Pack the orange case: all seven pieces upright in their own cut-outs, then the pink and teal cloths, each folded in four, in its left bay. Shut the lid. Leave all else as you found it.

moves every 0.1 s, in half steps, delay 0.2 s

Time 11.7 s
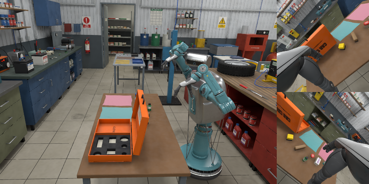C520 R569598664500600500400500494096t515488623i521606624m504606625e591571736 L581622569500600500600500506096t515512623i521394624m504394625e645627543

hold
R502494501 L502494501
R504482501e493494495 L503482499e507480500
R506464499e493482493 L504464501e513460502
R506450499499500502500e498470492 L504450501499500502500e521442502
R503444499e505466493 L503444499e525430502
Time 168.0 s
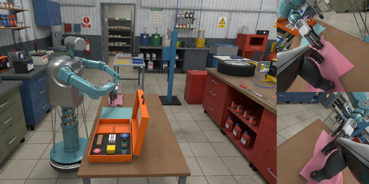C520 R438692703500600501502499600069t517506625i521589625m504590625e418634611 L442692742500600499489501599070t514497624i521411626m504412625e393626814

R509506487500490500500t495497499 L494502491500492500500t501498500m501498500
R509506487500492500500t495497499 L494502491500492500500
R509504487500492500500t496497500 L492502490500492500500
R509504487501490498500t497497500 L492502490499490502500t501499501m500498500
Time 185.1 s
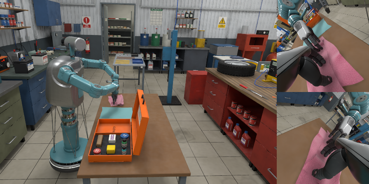C520 R444692701500600501495499600055t516512624i521582625m504582625e419632612 L442692735501600499475501597043t513483624i521425625m504425625e396622813

R503504485500494500500m500498500 L492502487500494500500
R500504486500494500500t500499500 L492502487500494500500
R501504488500494500500i500499500 L492502490500494500500t502498500
R501504491500494500500t500499500i500498500m500499500 L495504494500494500500i499500500
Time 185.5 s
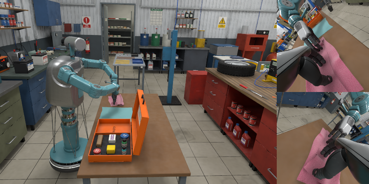C520 R444692698500600501490499600051t515514624i521580625m504581625e418632611 L440692733501600499470501596042t515482624i521425625m504425625e396622813

R501504491m500499500 L496502495
Rt499499500 L496502495
Ri500498500m500498500
hold
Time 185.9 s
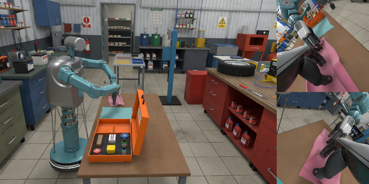C520 R444692697500600501487499599048t516516624i521578625m504579625e418632610 L439692731501600499467501594042t515481624i521425625m504425625e396622812

hold
Rt500499501m500499500
Ri500499500 Lt502500500i501499500m500499500
R499494497 L500494500t502506500i501492500m500493500
R501478498i500498500m500499500 L500482500t502514500i501485500m500488500
R504460501i500501500m500501500 L500466500t500516500i500486500m500487500
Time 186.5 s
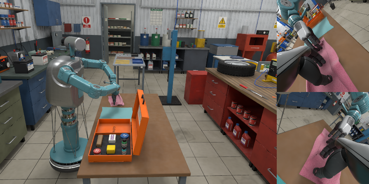C520 R444692696500600501487499599045t516517624i521577625m504577625e418632610 L439692731501600499467501594042t515482624i521424625m504424625e396622812

R509446501t500495500i500507500m500506500 L497454501t499510500i500492500m500492500
R528444502500498500500t500489500i500513500m500512500 L490450500501506496500t498504500i499498500
R548448504t500489500m500511500 L483450500501512491500m500499500e492470512
R559452513499498502500 L475454498502518489500
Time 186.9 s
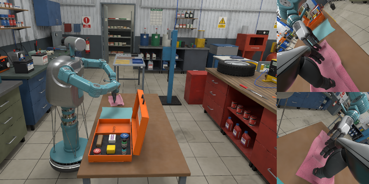C520 R445685696500600501487499599048t515515625i521578625m504578625e419629609 L438686731501600499467501594070t516496625i522410625m504412625e395620814

R559454523500498500500 L473456494502520489500
R548460540500498500500i500501500 L477458477502518489500
R534468557e519476568 L483460457501514491500
R520476570e517478572 L492466444501508496500
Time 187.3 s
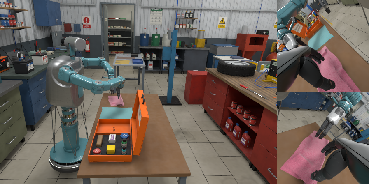C520 R458673700500600501485499599069t515505625i521589625m504589625e424623620 L433675730509600500480502598071t515496625i521410625m504411625e394614816

R511480573e512482571 L501474442501504498500
R505486564 L502484451
R503488548 L503488461
R501494527 L501494477
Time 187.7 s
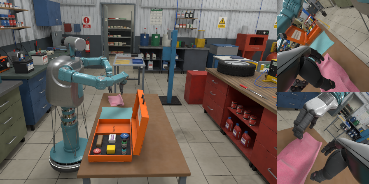C520 R462668712499600501485499599070t515504625i521589626m504589625e426620632 L432669720512599500485502599071t515496625i521410625m504411625e400612811

R500498510
R501500503
hold
hold
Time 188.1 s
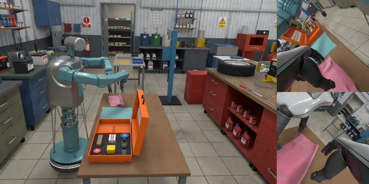C520 R462667719500600501485499599070t515504625i521589626m504589625e427619638 L432667714512599500485502599071t515496625i521410625m504411625e404612807

R497504501 L499516502
R493510500500498500500 L499536502500498500500
R487516501 L498562503
R484518502500498500500 L495582504500496500500
R484520502500498500500 L495588504
